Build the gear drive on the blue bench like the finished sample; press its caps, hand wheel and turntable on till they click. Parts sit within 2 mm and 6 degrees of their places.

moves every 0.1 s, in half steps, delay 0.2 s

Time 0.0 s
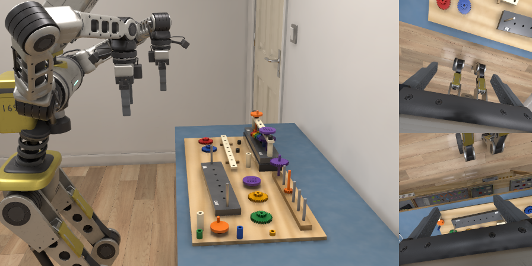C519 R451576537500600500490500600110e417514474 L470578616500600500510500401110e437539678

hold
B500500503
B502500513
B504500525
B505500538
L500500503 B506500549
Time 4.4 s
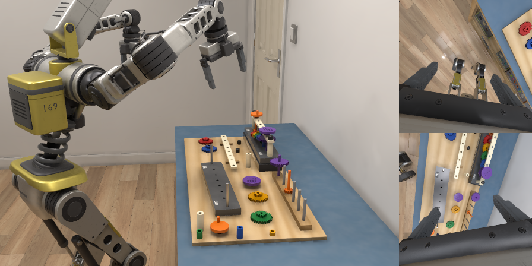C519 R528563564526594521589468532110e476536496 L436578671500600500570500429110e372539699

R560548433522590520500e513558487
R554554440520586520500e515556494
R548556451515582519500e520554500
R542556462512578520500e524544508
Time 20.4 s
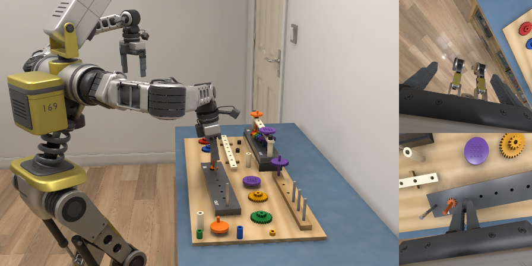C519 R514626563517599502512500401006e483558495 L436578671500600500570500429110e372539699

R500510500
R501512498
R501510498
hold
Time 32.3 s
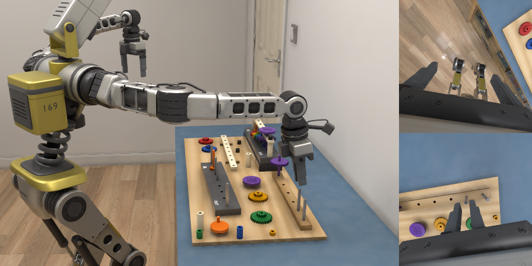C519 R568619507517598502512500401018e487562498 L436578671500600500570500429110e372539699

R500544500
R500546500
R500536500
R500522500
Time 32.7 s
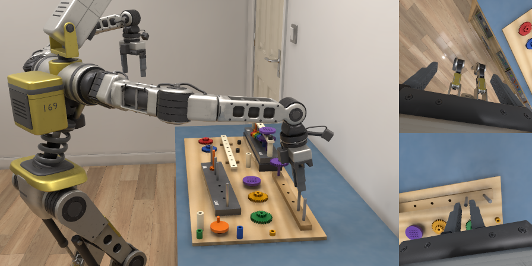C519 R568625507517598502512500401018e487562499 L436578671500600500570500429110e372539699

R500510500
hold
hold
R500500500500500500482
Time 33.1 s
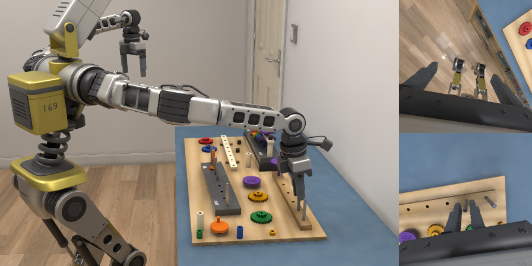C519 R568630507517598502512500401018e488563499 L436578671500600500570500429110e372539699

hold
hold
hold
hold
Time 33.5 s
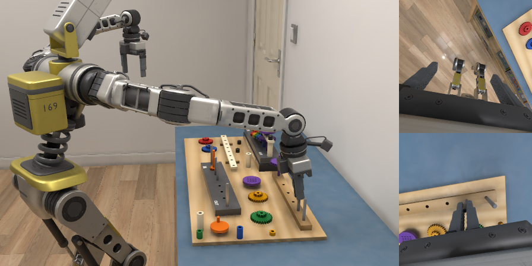C519 R568630507517598502512500401006e488563499 L436578671500600500570500429110e372539699

hold
R500484500
R499466502
R494444505
R484428511
R463428525e468482473
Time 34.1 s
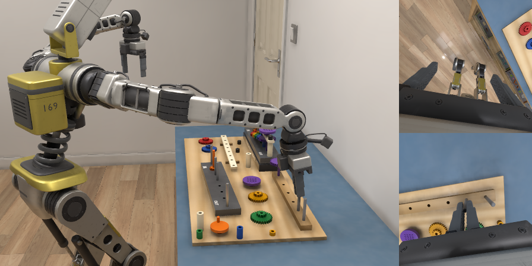C519 R568626507517598502512500401006e487562498 L436578671500600500570500429110e372539699

R442440539e456478466
R425464551e451476465
R418486558
R412502561
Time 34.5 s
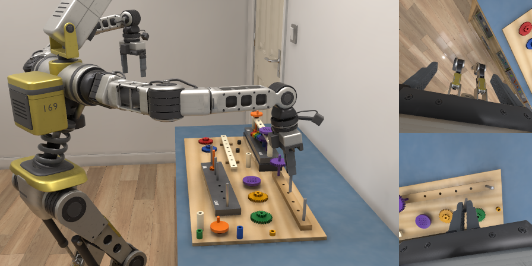C519 R561613512518598502512500401006e481558493 L436578671500600500570500429110e372539699

R412510561
R412512561
R412514561
R413516559e474494488
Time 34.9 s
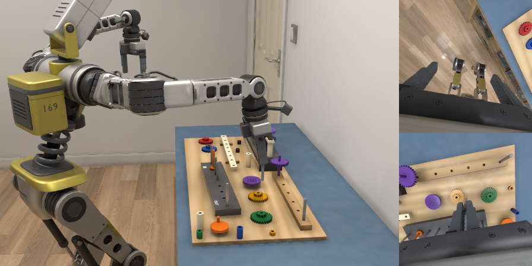C519 R541612526518598502512499401006e469552487 L436578671500600500570500429110e372539699

R416522556
R428528551
R443534542
R463532525
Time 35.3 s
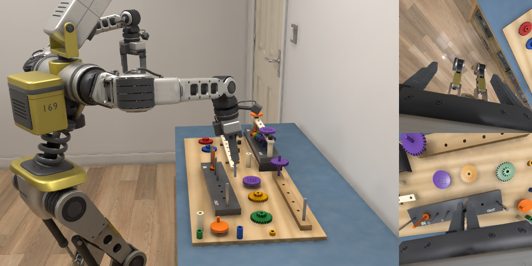C519 R525615537518598502512500401006e465551485 L436578671500600500570500429110e372539699

R481526511
R494516505
hold
hold
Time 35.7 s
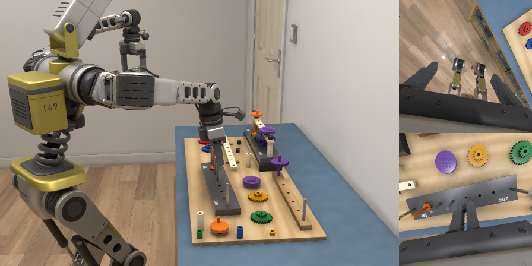C519 R516622543517598502512500401006e466550485 L436578671500600500570500429110e372539699

hold
R501502498
R501506498
R501510498
R501512498
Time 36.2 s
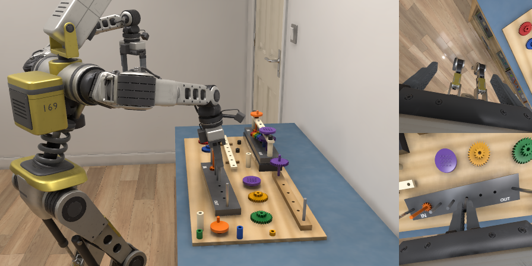C519 R516623544517598502512500401006e466550486 L436578671500600500570500429110e372539699

R501512498
R500512500
R500510500
R500510500
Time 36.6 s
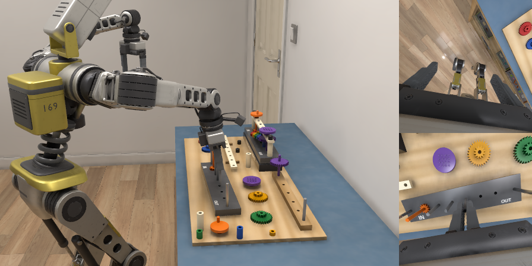C519 R516625543517598502512500401006e467550486 L436578671500600500570500429110e372539699

R500514500
R502520501
R503502500
hold
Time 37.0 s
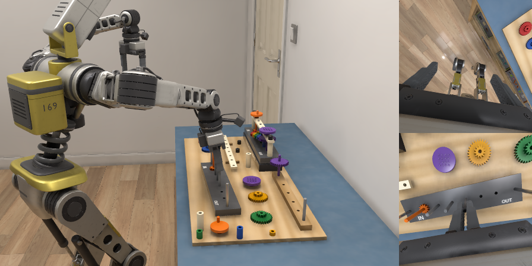C519 R516626543518598502512500401007e467550486 L436578671500600500570500429110e372539699

hold
hold
hold
hold
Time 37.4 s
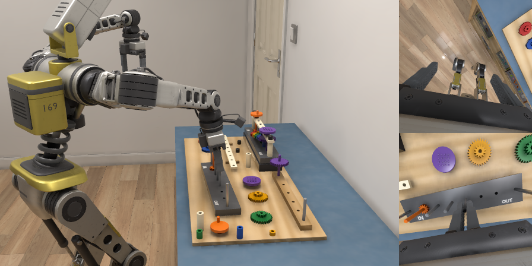C519 R516626543517599502512500401007e467550486 L436578671500600500570500429110e372539699

hold
R500502500
R500506500
R500510500
R500510500
R500510500
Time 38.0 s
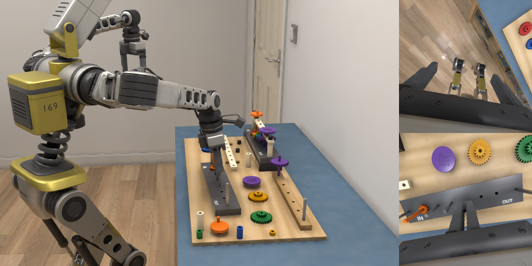C519 R516627543517598502512500401007e467550486 L436578671500600500570500429110e372539699

R500510500
R502508501
R502508501
hold
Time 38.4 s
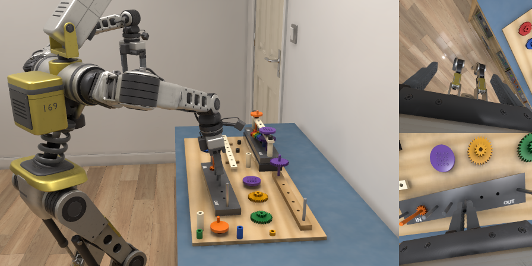C519 R516628543517598502512500401007e468550486 L436578671500600500570500429110e372539699

R501502498
hold
hold
R500500500498500499511
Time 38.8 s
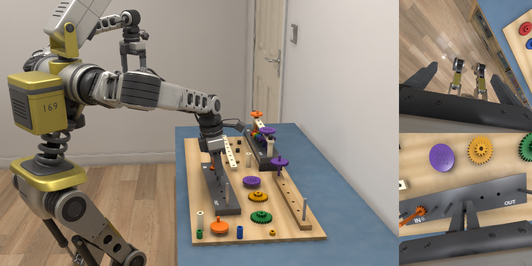C519 R516629543517599502512500401007e468550487 L436578671500600500570500429110e372539699

hold
R500500500500500500500
R500500500
R500496500
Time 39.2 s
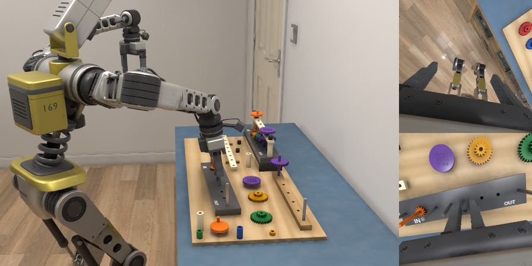C519 R516629543517598502512500401018e468550487 L436578671500600500570500429110e372539699

R500484500
R500464500
R501440498
R508422493
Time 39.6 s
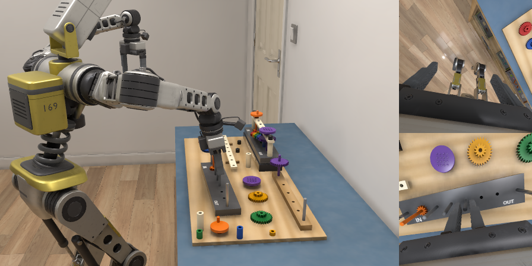C519 R517627543517598502512500401018e468550486 L436578671500600500570500429110e372539699

R523414480
R538420464501500498500e483502492
R557444446501500496500e489506494
R570470435
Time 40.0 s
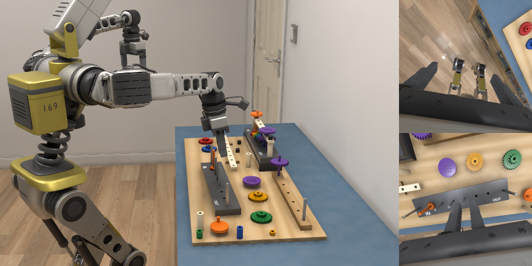C519 R520610540518598502512500401018e464548485 L436578671500600500570500429110e372539699

R578494429500500497500
R579508430501500496500
R579514427499500494500
R579516427499500494500
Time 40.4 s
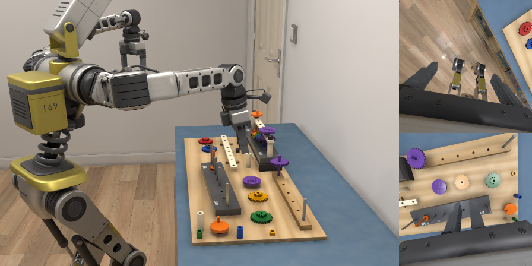C519 R537605525520598503512501401018e464550485 L436578671500600500570500429110e372539700

R581518428499500494500e531522512
R581518428
R581520428498500496500
R575526432499500494500
